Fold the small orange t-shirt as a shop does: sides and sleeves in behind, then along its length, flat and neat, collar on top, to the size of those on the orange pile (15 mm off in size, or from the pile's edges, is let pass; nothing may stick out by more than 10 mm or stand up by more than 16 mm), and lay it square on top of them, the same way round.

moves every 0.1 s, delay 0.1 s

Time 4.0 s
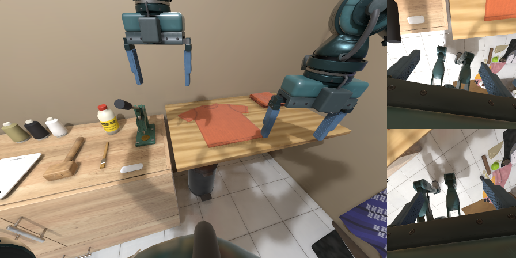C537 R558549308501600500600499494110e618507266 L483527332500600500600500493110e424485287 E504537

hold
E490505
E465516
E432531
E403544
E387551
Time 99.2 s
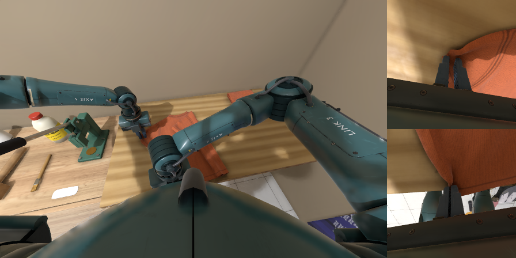C549 R486616287500600500594500535002e554546314 L443621342500600500596500530010e395530296 E500549

L503504500
L502504500500500500495
L502504500
hold
hold
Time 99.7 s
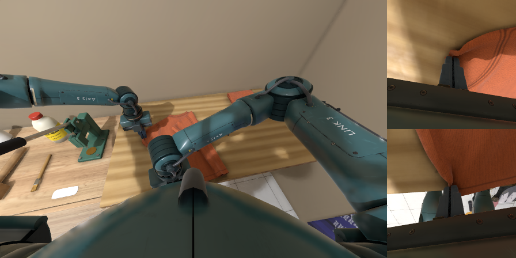C549 R486616287500600500594500535002e554546314 L444621343500600500596500529001e396530297 E500549

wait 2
R501499501500500501500 L501500500
R501498501 L503497500499499501500
R502497501499501502500 L506491502499499502500
R503497501498501503500 L507484503499499502500
R504496501498500504500 L508482503500499502500
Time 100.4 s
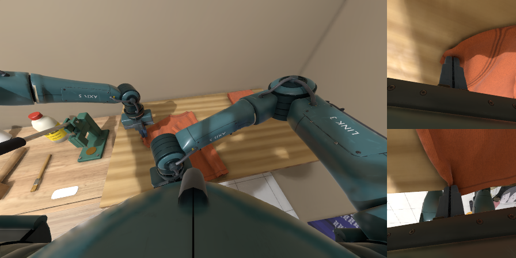C549 R486615287498600499594503534002e556545314 L446618343498600499595502530001e397529297 E500549

R504496501499500504500 L508483503499499503500
R503497502499500504500 L508485503499499503500
R503497502499500504500 L508486503499500502500e511488505
R504497501499499504500 L508486503499500502500e511490505
R504497501498499504500 L509486503499499503500
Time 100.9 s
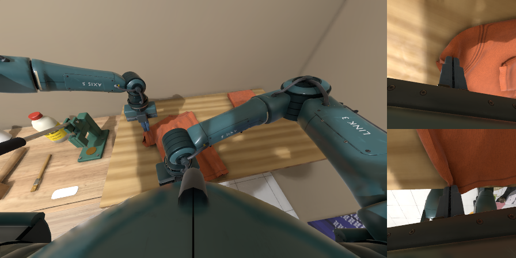C549 R488613288490599497593510534002e563546314 L450609345493600498595507531001e402524300 E500549

R504497502498499504500 L509487503499499503500
R504498502498500504500 L510487504499500503500
R504498501498500505500 L510487504499500503500
R504497501498500505500 L511488505499499503500
R504497501498500505500 L512490505499499503500
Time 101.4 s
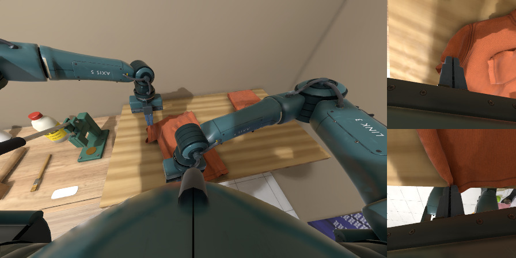C549 R490611289482598493592519535002e571546313 L455602347488599496594513532001e408521303 E500549

R504497502498500506500 L513491505500499504500
R504497502498500507500 L515490505501499504500
R505497502498500506500 L516490506501498504500
R504497502497500506500 L516491506501498505500
R504498502497500507500 L516493507501499505500
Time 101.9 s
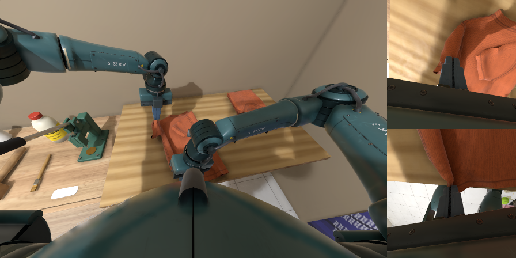C549 R493609290471595489589530534002e581548310 L463597350481598496592520535001e417518306 E500549

R504499501497500507500 L516495507501499505500
R504499502498500507500 L517497506501499505500
R504500502498500507500 L516500506501499506500
R505501502497500507500 L516502506501500506500
R505502502497500507500 L516505506501500506500
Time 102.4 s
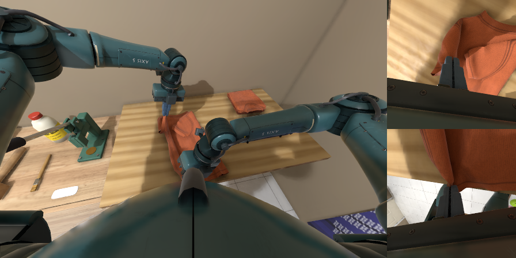C549 R495609291459590485584544532002e591551306 L472595353471596497589528537001e430518310 E500549

R504503502498500507500 L516508506501499507500
R503503501498500507500 L516509507501499507500
R504503501497500506500 L516510506501499507500
R504503502497500506500 L514510506501500506500
R503504501498500506500 L513510505501500506500
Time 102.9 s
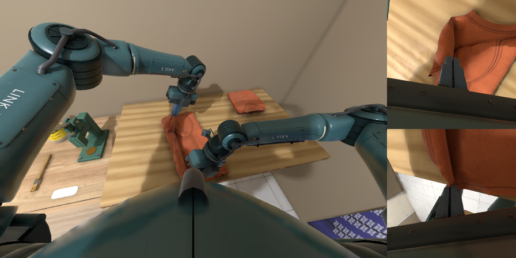C549 R497610291449583480578555530002e599555300 L481599356459591498584538538001e447524312 E500549

R503505501498500506500 L512510505501499506500
R503505501497500506500 L511512504501499506500
R502505502497500506500 L510513504501499506500
R502505501498500506500 L510513504501499506500
R503505501498501506500 L509512504501499505500e523523495
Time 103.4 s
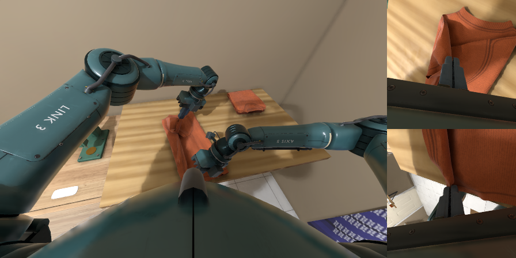C549 R498613292440576476571565527002e605559295 L487606359449586498578547540001e461532311 E500549

R502505501498501505500 L508511503501500505500e521525493
R501504501499500504500 L506509502501500504500e517519494
R501503500 L504506501e511511496
R501501500500500501500 Le504505498
R500501500
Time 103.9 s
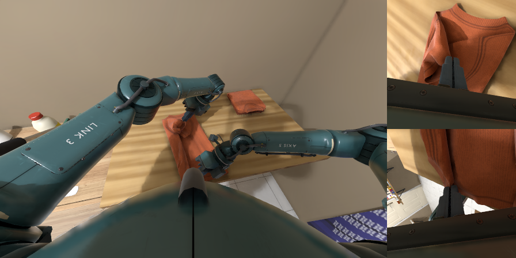C549 R499616292434571475566570526002e608563291 L490611360444583499575551541001e471544308 E500549

L500501500
L500501500500500501500
hold
hold
hold
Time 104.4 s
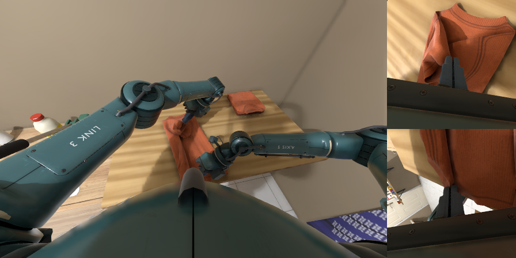C549 R499617292434571475566570526002e608563291 L490613360443582499575552542001e472546308 E500549

hold
hold
L499500501
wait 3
R500500500500500500510 L501500500501500498511
R501500500500500500512 L503500501501500496515
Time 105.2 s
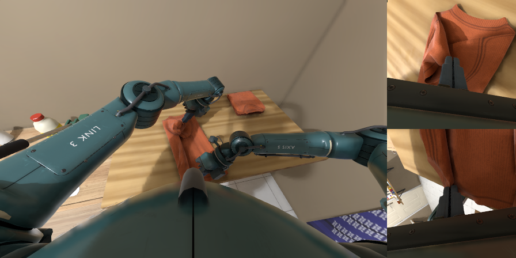C549 R499617292434571475566570526002e607563291 L490613360444583499575552542001e472546308 E500549

R502500500 L504500502502501495500
R503500501 L506500502502502494508
R505499502 L509499503503502493500
R507499503 L512498505503502492505
R509499503 L516497506504502491500
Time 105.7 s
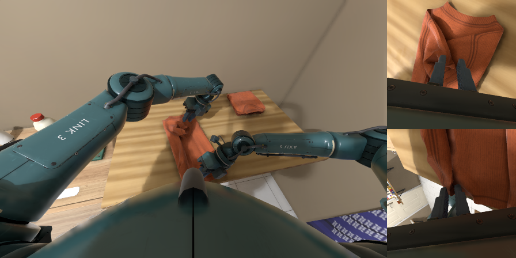C549 R501617293434571475566570526014e609563290 L494612362453588504581541542026e467542310 E500549

R511500504 L517497506504502490503
R513500505 L514495506504503490500
R514499506500500500504 L510494506503503491500
R513498506 L504493504503502492500
R513498505500500500503 L498491503503502493503
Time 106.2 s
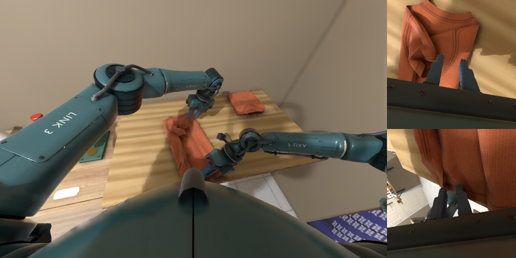C549 R508617296434571475566571526018e613561287 L501610365470595512589524540030e462539311 E500549

R513495506500500498500 L492486502502502493500
R512490506501500496503 L490483501502501493500
R512483507503500493500 L489481501503501493500
R513479508504500490504 L488480501502502494500
R513475508504500488500 L487480501502502495500
